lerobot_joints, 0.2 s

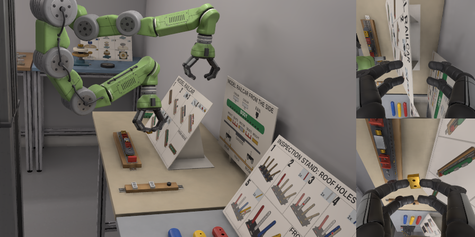R joints -27 -1 21 93 84 165 113, 443 -109 107, 5 -32 -95, 99 16 0, 18, tips 18 -19 132, 18 15 131, -18 11 130, -18 -11 130. L joints -22 53 37 18 127 138 -30, 647 -29 307, 0 0 -100, 100 1 0, 47, tips 18 31 131, 18 -32 131, -18 -31 131, -18 31 131. Torso joints 832. Base. Camera 139 -1530 681, 26 91 -33, 96 -24 9
{"right_j1.pos": -26.6, "right_j2.pos": -0.6, "right_j3.pos": 21.3, "right_j4.pos": 93.4, "right_j5.pos": 83.9, "right_j6.pos": 165.1, "right_j7.pos": 112.9, "right_grip.pos": 14, "right_thumb_x.pos": 18.4, "right_thumb_y.pos": -18.6, "right_thumb_z.pos": 131.5, "right_index_x.pos": 18.4, "right_index_y.pos": 14.9, "right_index_z.pos": 131.4, "right_middle_x.pos": -18.4, "right_middle_y.pos": 11.0, "right_middle_z.pos": 129.9, "right_ring_x.pos": -18.4, "right_ring_y.pos": -10.7, "right_ring_z.pos": 129.7, "left_j1.pos": -21.6, "left_j2.pos": 52.8, "left_j3.pos": 37.1, "left_j4.pos": 18.3, "left_j5.pos": 127.4, "left_j6.pos": 138.3, "left_j7.pos": -30.4, "left_grip.pos": 37, "left_thumb_x.pos": 18.4, "left_thumb_y.pos": 31.0, "left_thumb_z.pos": 130.8, "left_index_x.pos": 18.4, "left_index_y.pos": -31.6, "left_index_z.pos": 130.8, "left_middle_x.pos": -18.4, "left_middle_y.pos": -31.2, "left_middle_z.pos": 130.8, "left_ring_x.pos": -18.4, "left_ring_y.pos": 31.0, "left_ring_z.pos": 130.7, "t1.pos": 831.7, "forward.pos": 0.0, "left.pos": 0.0, "turn_left.pos": 0.0}

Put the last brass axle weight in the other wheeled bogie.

{"right_j1.pos": -27.6, "right_j2.pos": -1.7, "right_j3.pos": 22.7, "right_j4.pos": 93.1, "right_j5.pos": 82.5, "right_j6.pos": 166.2, "right_j7.pos": 112.6, "right_grip.pos": 2, "right_thumb_x.pos": 18.4, "right_thumb_y.pos": -16.1, "right_thumb_z.pos": 130.4, "right_index_x.pos": 18.4, "right_index_y.pos": 11.0, "right_index_z.pos": 129.4, "right_middle_x.pos": -18.4, "right_middle_y.pos": 10.5, "right_middle_z.pos": 130.1, "right_ring_x.pos": -18.4, "right_ring_y.pos": -10.3, "right_ring_z.pos": 129.9, "left_j1.pos": -21.3, "left_j2.pos": 50.0, "left_j3.pos": 41.0, "left_j4.pos": 18.3, "left_j5.pos": 126.3, "left_j6.pos": 140.0, "left_j7.pos": -31.9, "left_grip.pos": 37, "left_thumb_x.pos": 18.4, "left_thumb_y.pos": 30.1, "left_thumb_z.pos": 131.2, "left_index_x.pos": 18.4, "left_index_y.pos": -31.8, "left_index_z.pos": 130.8, "left_middle_x.pos": -18.4, "left_middle_y.pos": -31.3, "left_middle_z.pos": 130.8, "left_ring_x.pos": -18.4, "left_ring_y.pos": 31.1, "left_ring_z.pos": 130.6, "t1.pos": 831.7, "forward.pos": -19.1, "left.pos": 29.7, "turn_left.pos": -4.1}
